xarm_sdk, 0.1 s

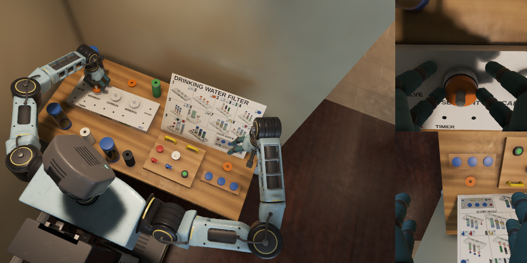R 402 -398 339, 0 0 -100, 0 100 0, 112, tips 19 -66 131, 19 66 131, -19 66 131, -19 -66 131. L 578 361 69, 0 1 -100, 2 -100 -1, 54, tips 19 35 131, 19 -35 131, -19 -26 132, -19 26 131. Base. Camera -32 -294 1322, 41 9 -91, 37 -93 8
right.set_servo_cartesian([402.3, -398.1, 338.6, 179.9, -0.1, 180.0])
right.set_gripper_position(850)
right.move_thumb(18.6, -65.9, 131.2)
right.move_index(18.6, 65.7, 131.2)
right.move_middle(-18.6, 65.7, 131.2)
right.move_ring(-18.6, -65.7, 131.2)
left.set_servo_cartesian([578.4, 361.2, 68.5, -179.3, 0.1, 1.1])
left.set_gripper_position(411)
left.move_thumb(18.6, 35.2, 131.3)
left.move_index(18.6, -35.1, 131.4)
left.move_middle(-18.6, -26.4, 131.7)
left.move_ring(-18.6, 26.4, 130.9)
base.move(0.0, 0.0, 0.0)

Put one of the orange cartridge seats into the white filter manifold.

right.set_servo_cartesian([402.3, -398.2, 338.5, 179.9, -0.1, 180.0])
left.set_servo_cartesian([578.2, 361.4, 65.1, -179.3, 0.0, 1.1])
left.set_gripper_position(415)
left.move_thumb(18.6, 35.6, 131.2)
left.move_index(18.6, -34.8, 131.4)
left.move_middle(-18.6, -18.9, 130.3)
left.move_ring(-18.6, 19.2, 130.1)
base.move(-0.2, 0.2, 0.0)
